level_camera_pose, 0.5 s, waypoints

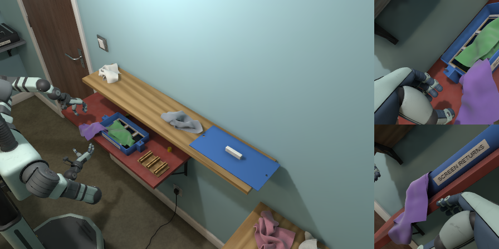R -604 1323 1196, -39 0 92, 92 -1 39, 81, tips 12 -11 103, 18 89 104, 3 90 105, -11 90 102. L -612 1166 1328, 8 99 -8, -74 1 -67, 32, tips 13 -17 104, 18 -62 105, 3 -62 105, -10 -62 102. Base. Camera 2116, 1 69 73, 100 -1 0
R349831549461500592592499539081t500500500i500500500m500500500r500500500 L347791582508599492426501433032t500500500i500500500m500500500r500500500 B500500500

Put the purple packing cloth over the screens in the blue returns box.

R349840549 L347792582508599492426501433033t500501500m500499501
